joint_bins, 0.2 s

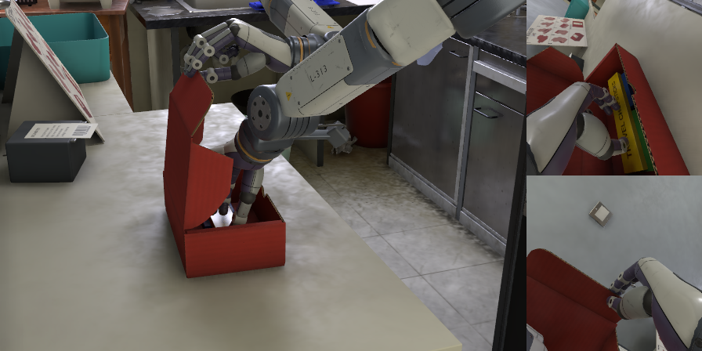R joints 56 19 -104 106 -45 -99 102, 541 4 1017, 88 -2 -48, 48 -2 88, 0, tips 14 45 123, 20 57 126, 7 56 126, -10 40 57, -21 40 52. L joints 75 35 -120 92 66 -12 -14, 520 75 824, 27 0 -96, -14 99 -4, 46, tips 15 -17 124, 24 -78 125, 6 -78 125, -10 -40 66, -21 -39 59. Torso joints 788. Base. Camera 733 1047 1311, -24 -89 -39, -96 27 0

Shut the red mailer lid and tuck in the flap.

121 124 122 117 118 126 137 1 127 128 129 127 127 127 128 127 127 128 129 127 128 128 128 128 127 127 127 129 129 127 128 128 128 128 128 128 128 128 128 128 128 128 128 128 128 128 129 128 128 128
